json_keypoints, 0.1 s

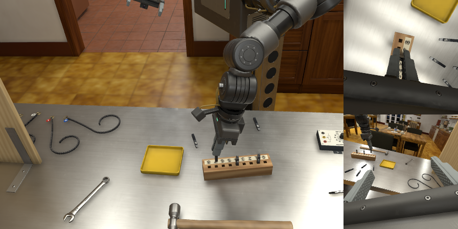R 443 0 303, 50 86 -7, 81 -43 40, 110. L 520 594 106, 22 -11 -97, -43 -90 0, 7. Camera 873 1135 771, -31 -71 -63, -88 46 -9
{"right": {"points": [382.9, -103.5, 311.1, 390.1, 28.4, 276.5, 495.1, -27.7, 328.8]}, "left": {"points": [493.4, 607.3, 222.6, 514.4, 581.9, 106.4, 525.9, 606.1, 106.3]}}

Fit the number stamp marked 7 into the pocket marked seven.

{"right": {"points": [382.3, -102.9, 311.5, 389.4, 28.9, 276.9, 494.4, -27.1, 329.2]}, "left": {"points": [492.8, 608.4, 209.0, 516.4, 586.1, 93.0, 525.0, 604.1, 93.0]}}
